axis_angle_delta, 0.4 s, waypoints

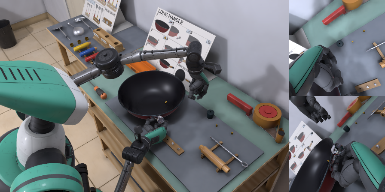R 517 112 73, 22 97 -14, 96 -24 -13, 0, tips 18 35 106, 19 55 108, 7 44 67, -10 42 60, -22 40 54. L 677 78 153, -46 -24 -85, -78 -34 52, 8, tips 17 -31 106, 18 -64 107, 6 -44 74, -10 -40 66, -21 -39 60. Base. Camera 298 -659 952, 17 71 -68, 95 -30 -8

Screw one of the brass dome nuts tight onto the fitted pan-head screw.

right position: 0.0 0.0 0.0; rotation: 0.26 0.85 0.45 0.5; thumb: 0.0 0.2 -0.1; index: 0.0 -0.3 -0.1; middle: 0.0 0.0 0.0; little: 0.0 0.0 0.0
left position: 5.2 -3.1 -5.5; rotation: 0.05 -0.59 -0.80 32.7; thumb: 0.0 0.0 0.0; index: 0.0 0.1 -0.1; middle: 0.0 0.0 0.0; ring: 0.0 -0.1 -0.1; little: 0.0 0.0 -0.1
base: 0.0 0.0 0.0
